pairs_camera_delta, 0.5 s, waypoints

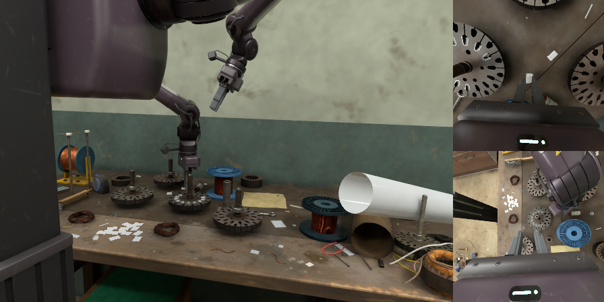R -38 -142 908, -47 88 1, 10 4 99, 24. L -148 133 1078, -3 98 17, -41 -17 90, 12. Base. Camera 1123, 3 -98 -17

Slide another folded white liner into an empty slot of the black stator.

R: position x=-63 y=+87 z=-6 rotation rx=+17.5 ry=+13.8 rz=+5.5 grip=-3 | L: position x=-22 y=-29 z=-40 rotation rx=-6.2 ry=-30.4 rz=-12.0 grip=-1 | base forward=+0 left=+0 turn_left=+0.0
